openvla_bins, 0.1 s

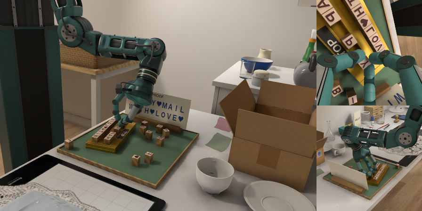R -120 44 851, -54 74 40, -20 -57 80, 10, tips 0 -16 152, 7 4 149, -14 8 152. Base. Camera 399, 8 -94 -35

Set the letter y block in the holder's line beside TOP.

127 130 129 128 129 126 0 128 128 128 128 128 128 128 128 128 128 128 128
